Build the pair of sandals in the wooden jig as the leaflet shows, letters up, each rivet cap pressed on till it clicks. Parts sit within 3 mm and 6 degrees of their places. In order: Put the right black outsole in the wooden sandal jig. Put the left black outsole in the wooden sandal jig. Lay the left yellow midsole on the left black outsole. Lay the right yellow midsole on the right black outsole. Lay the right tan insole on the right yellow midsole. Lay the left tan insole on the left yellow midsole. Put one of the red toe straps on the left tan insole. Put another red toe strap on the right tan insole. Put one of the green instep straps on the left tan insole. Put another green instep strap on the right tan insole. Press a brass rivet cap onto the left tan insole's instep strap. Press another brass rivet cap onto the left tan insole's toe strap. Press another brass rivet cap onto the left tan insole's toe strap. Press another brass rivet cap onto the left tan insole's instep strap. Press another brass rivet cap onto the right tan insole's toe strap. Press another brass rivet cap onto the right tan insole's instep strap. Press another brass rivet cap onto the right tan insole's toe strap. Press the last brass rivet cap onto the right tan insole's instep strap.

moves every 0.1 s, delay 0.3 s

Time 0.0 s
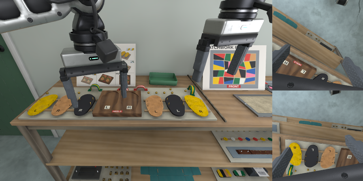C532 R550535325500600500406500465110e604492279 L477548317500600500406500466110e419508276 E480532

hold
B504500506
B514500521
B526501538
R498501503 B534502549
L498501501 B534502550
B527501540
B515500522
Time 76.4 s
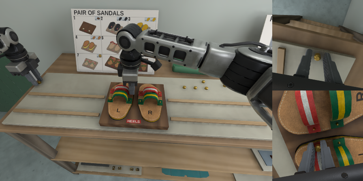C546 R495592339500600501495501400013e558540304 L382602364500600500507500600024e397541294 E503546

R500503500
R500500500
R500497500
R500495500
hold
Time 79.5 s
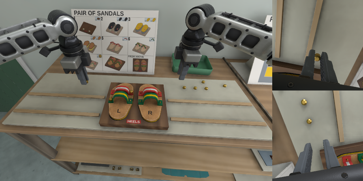C546 R549584353500600500494500400024e591536295 L453586345499600500506500600013e401539297 E503546

R508521502 L532505492500499499500
R503517501 L519510495
R500510500 L509509497
R499504500 L503504499
hold
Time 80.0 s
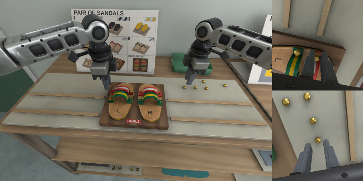C546 R557594355500600500494500400024e594540293 L473588340500600500505500600013e411540303 E503546

hold
hold
R499505500500501500500 L500503501500501500500
R499510500 L501505502
R499512500 L501505502
R500511500 L500505501
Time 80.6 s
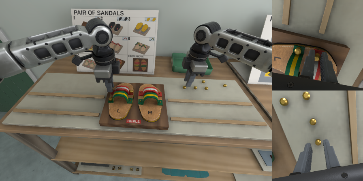C546 R556596355500600500494500400024e593541293 L474590340500600500506500600013e412540303 E503546

R501509500 L499505500
R500508500 L499505500
R500505500 L500506500
L500508500
hold
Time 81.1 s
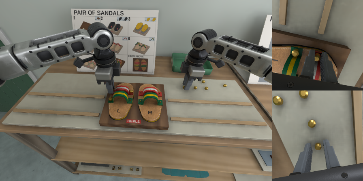C546 R556602355500600500493500400024e593544293 L474592340500600500506500600013e412542303 E503546

hold
L499502500
L499499500
L499497500
L499495500
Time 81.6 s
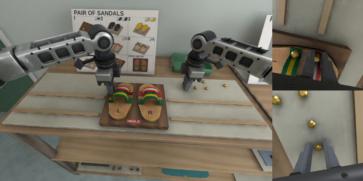C546 R556602355500600500493500400024e593544293 L475593340501600500506500600013e412542303 E503546

L500495500
hold
hold
R500500500500500500476 L500498500500500500511
hold
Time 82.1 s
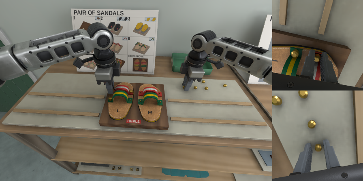C546 R556602355500600500493500400024e593544293 L474592340500600500506500600013e412541303 E503546

hold
hold
hold
hold
R500499500 L500500500
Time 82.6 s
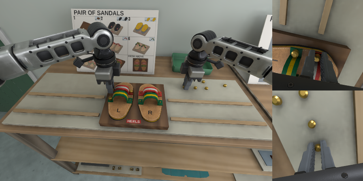C546 R556602355500600500493500400013e593544293 L474591340500600500506500600024e412541303 E503546

R500491500 L500495500
R499480500 L499489500
R496467498e502483502 L496482498
R491459496e501480502 L491478495
R480461491e497481504 L484477490
R469469486e492488506 L477479487
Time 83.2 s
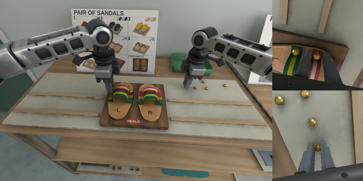C546 R556596355500600500493500400013e594540293 L474588340500600500506500600024e411539303 E503546

R460481482499500500500e488495507 L471483485
R453491479e484497509 L469487483
R451498478 L468490482
R451499478 L469491483
R451500478 L473493485
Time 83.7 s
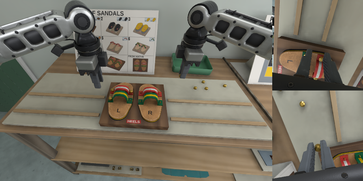C546 R540580348500600500493500400013e589534297 L462577334500600500506500600024e399535296 E503546

R451500478 L478495487
R451501478 L484496491
R452503478500499500500 L489497494
R457510480 L494499497
R465516484e474505504
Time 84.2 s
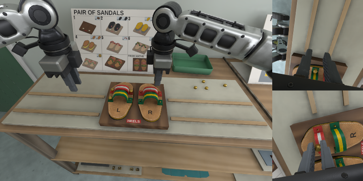C546 R513579336500600500493500400013e574535302 L448573325500600500506500600024e388533286 E503546

R479519491
R491518496
R498511499
R500504500
hold
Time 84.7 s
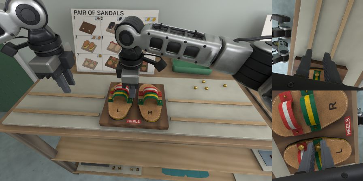C546 R495587328501600500494500400013e563539304 L446572324500600500506500600024e387534285 E503546

R500500500
R500500500
R500502501500499503500
R500504501501498506500
R500504501501498504500
R500503501500499501500
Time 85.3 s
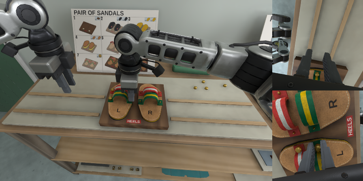C546 R495589327500600500494500400013e564540304 L446572324500600500506500600024e387533285 E503546

R500504500
R500504500
R500505500
R499505500
R500507500
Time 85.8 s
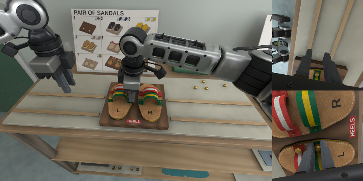C546 R495591328495600500496500400013e566542303 L446572324500600500506500600024e387534285 E503546

R500508500
R500508500
hold
R501503500
R501500500
